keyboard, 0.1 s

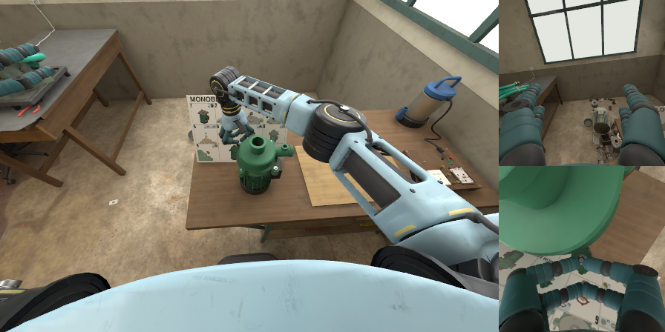R -43 482 416, 9 99 -8, -89 5 -45, 3, tips 19 -10 109, 19 9 109, -19 6 107, -19 -4 107. L -455 148 320, -12 7 99, 98 14 11, 112, tips 19 66 131, 19 -66 131, -19 -66 131, -19 66 131. Base. Camera 675, 0 84 53, 100 0 0

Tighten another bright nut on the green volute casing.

R> a2 q5 j1 z2 thumb 0 -4 2 index 0 4 2 middle 0 4 2 ring 0 -4 2
